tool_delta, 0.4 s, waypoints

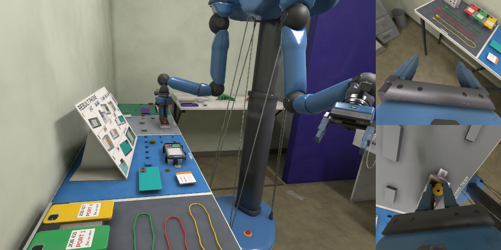R -135 386 1422, 0 100 0, 68 -1 74, 25. L 422 215 602, -54 64 -54, -71 0 70, 94. Base. Camera 438, 1 29 96, 100 -4 0

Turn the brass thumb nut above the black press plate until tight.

R500501500500499595475 L500500500 B500500500
